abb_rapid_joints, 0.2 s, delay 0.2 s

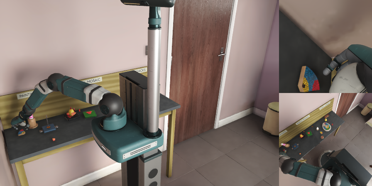R joints 60 75 61 -1 -38, 430 -657 40, -20 -39 -90, 86 -50 3, 32, tips 15 14 125, 15 79 125, 6 43 74. Torso joints 719. Base. Camera 483 919 924, -49 -77 -42, -84 54 0
MoveAbsJ [60.0,74.6,60.9,-1.1,-38.3], vmax, fine, tool0;
g_MoveTo 31.8;
Set_thumb [14.7,14.3,124.7];
Set_index [15.3,78.9,125.4];
Set_middle [6.5,43.2,73.7];
Set_torso [718.8];
Set_base [0.0,0.0,0.0];

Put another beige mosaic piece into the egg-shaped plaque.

MoveAbsJ [59.7,74.6,60.5,1.0,-38.4], vmax, fine, tool0;
g_MoveTo 31.9;
Set_thumb [14.8,14.1,124.7];
Set_index [15.3,78.7,125.4];
Set_middle [6.5,43.3,73.4];
Set_base [0.2,0.0,0.0];
